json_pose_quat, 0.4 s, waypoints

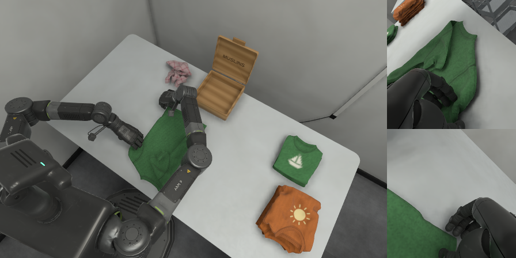R 628 -44 16, 0 0 -100, 14 99 0, 28, tips 15 25 124, 21 68 125, 4 68 125, -12 69 122, -28 71 109. L 389 40 16, 0 0 -100, 16 99 0, 31, tips 15 -24 125, 21 -70 125, 4 -70 125, -13 -71 122, -28 -73 109. Base. Camera 132 -381 1072, 38 15 -91, 36 -93 -1
{"right": {"position": [0.628, -0.044, 0.016], "rotation": [0.002, 0.072, 0.997, 0.000], "gripper": 0.028, "thumb": [0.015, 0.025, 0.124], "index": [0.021, 0.068, 0.125], "middle": [0.004, 0.068, 0.125], "ring": [-0.012, 0.069, 0.122], "little": [-0.028, 0.071, 0.109]}, "left": {"position": [0.389, 0.040, 0.016], "rotation": [0.002, 0.080, 0.997, 0.000], "gripper": 0.031, "thumb": [0.015, -0.024, 0.125], "index": [0.021, -0.070, 0.125], "middle": [0.004, -0.070, 0.125], "ring": [-0.013, -0.071, 0.122], "little": [-0.028, -0.073, 0.109]}, "base": [0.000, 0.000, 0.000]}

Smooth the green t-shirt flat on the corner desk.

{"right": {"position": [0.628, -0.046, 0.012], "rotation": [0.001, 0.073, 0.997, 0.000], "gripper": 0.024, "thumb": [0.015, 0.029, 0.124], "index": [0.021, 0.066, 0.125], "middle": [0.004, 0.066, 0.125], "ring": [-0.012, 0.065, 0.122], "little": [-0.028, 0.067, 0.109]}, "left": {"position": [0.389, 0.040, 0.013], "rotation": [0.000, 0.080, 0.997, 0.002], "gripper": 0.029, "thumb": [0.015, -0.027, 0.124], "index": [0.021, -0.069, 0.126], "middle": [0.004, -0.069, 0.126], "ring": [-0.013, -0.067, 0.122], "little": [-0.028, -0.069, 0.109]}}
